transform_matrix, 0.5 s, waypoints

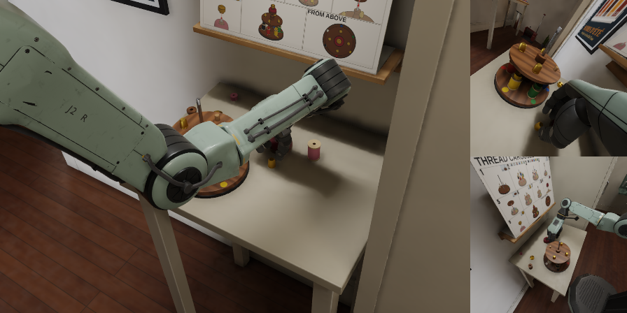R 582 102 53, 0 0 -100, 0 100 0, 27, tips 19 33 148, 31 79 150, 8 79 150, -13 49 80. Camera 41 -454 800, 44 56 -70, 73 -67 -8
matrix: -1.000 0.003 -0.004 0.582 0.003 1.000 0.004 0.102 0.004 0.004 -1.000 0.053; gripper: 0.027; thumb: 0.019 0.033 0.148; index: 0.031 0.079 0.150; middle: 0.008 0.079 0.150; ring: -0.013 0.049 0.080

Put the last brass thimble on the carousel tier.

matrix: -1.000 -0.002 0.002 0.582 -0.002 1.000 -0.001 0.100 -0.002 -0.001 -1.000 0.025; thumb: 0.020 0.033 0.148; index: 0.031 0.078 0.150; middle: 0.008 0.078 0.150; ring: -0.013 0.048 0.079
